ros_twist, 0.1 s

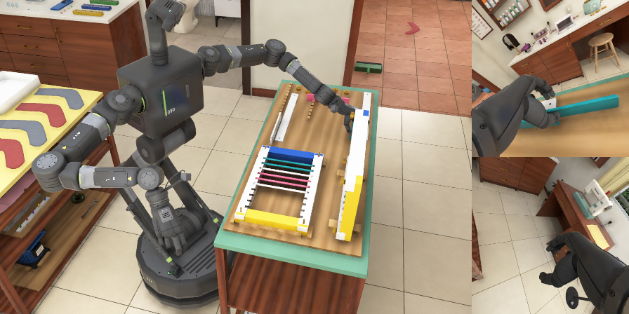R 455 -389 140, 0 0 -100, 93 -37 0, 50, tips 15 14 124, 24 79 126, 6 80 126, -10 40 66, -21 39 59. L 555 574 69, 29 4 -96, -73 -64 -24, 36, tips 15 -21 124, 24 -72 125, 6 -73 125, -10 -40 66, -22 -39 60. Base. Camera 1181 -907 1171, -52 58 -63, 76 65 -3

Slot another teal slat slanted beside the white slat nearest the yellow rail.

right_twist: {linear: {x: 0.000, y: 0.000, z: 0.000}, angular: {x: 0.00, y: 0.00, z: 0.00}}
right_gripper: {position: 0.050}
right_thumb: {thumb_x: 0.000, thumb_y: 0.000, thumb_z: 0.000}
right_index: {index_x: 0.000, index_y: 0.000, index_z: 0.000}
right_middle: {middle_x: 0.000, middle_y: 0.000, middle_z: 0.000}
right_ring: {ring_x: 0.000, ring_y: 0.000, ring_z: 0.000}
right_little: {little_x: 0.000, little_y: 0.000, little_z: 0.000}
left_twist: {linear: {x: -0.002, y: 0.000, z: 0.037}, angular: {x: 0.00, y: 0.00, z: 0.00}}
left_gripper: {position: 0.036}
left_thumb: {thumb_x: 0.000, thumb_y: 0.000, thumb_z: 0.000}
left_index: {index_x: 0.000, index_y: 0.000, index_z: 0.000}
left_middle: {middle_x: 0.000, middle_y: 0.000, middle_z: 0.000}
left_ring: {ring_x: 0.000, ring_y: 0.000, ring_z: 0.000}
left_little: {little_x: 0.000, little_y: 0.000, little_z: 0.000}
cmd_vel: {linear: {x: 0.000, y: 0.000}, angular: {z: 0.00}}
